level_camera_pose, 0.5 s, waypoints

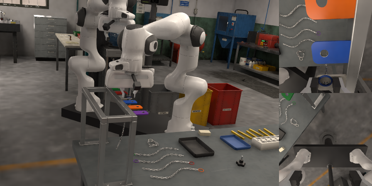R -105 195 1533, 0 100 0, -89 0 46, 80. L -12 374 1188, 0 100 0, -95 0 -32, 24. Camera 667, 3 29 96, 100 -9 0
R474549633500600500411500546080 L497594547500600500405500468024

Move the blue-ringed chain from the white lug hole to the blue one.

L497594547500600500405500468023
